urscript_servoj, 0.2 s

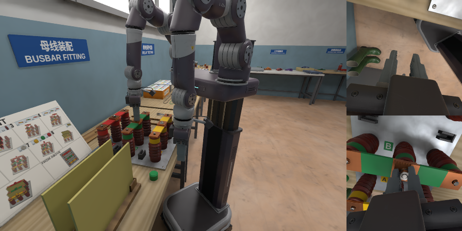R joints -14 37 24 111 -1 7 38, 373 -114 1018, 0 0 -100, -39 -92 0, 16. L joints 8 33 40 111 4 -4 -56, 324 227 983, 0 0 -100, -70 -72 0, 27. Torso joints 910. Base. Camera 618 631 1351, -49 -78 -39, -85 53 1
servoj([-0.2383, 0.6436, 0.4243, 1.9455, -0.0223, 0.1286, 0.6620]) # right
rq_move(212) # right
servoj([0.1394, 0.5750, 0.7003, 1.9327, 0.0706, -0.0680, -0.9807]) # left
rq_move(182) # left
set_torso([0.910])
set_base([0.000, 0.000, 0.0000])

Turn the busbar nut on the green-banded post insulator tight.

servoj([-0.2379, 0.6446, 0.4274, 1.9404, -0.0111, 0.1316, 1.1566]) # right
rq_move(231) # right
servoj([0.1398, 0.5749, 0.7003, 1.9324, 0.0697, -0.0676, -0.9802]) # left
set_base([0.000, 0.000, 0.0001])
